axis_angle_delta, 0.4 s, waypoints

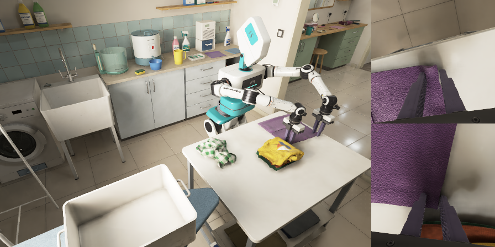R 529 -34 15, 0 0 -100, 98 -20 0, 26. L 585 209 15, -1 0 -100, 98 -21 -1, 26. Base. Camera 1058 -1193 952, -68 45 -57, 57 82 -3

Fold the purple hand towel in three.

right position: 0.2 -0.1 -0.3; rotation: -0.70 -0.71 0.00 0.4; gripper: 2.2
left position: 0.0 0.0 -0.3; rotation: -0.91 -0.32 -0.25 0.4; gripper: 2.2
base: 0.0 0.0 0.0
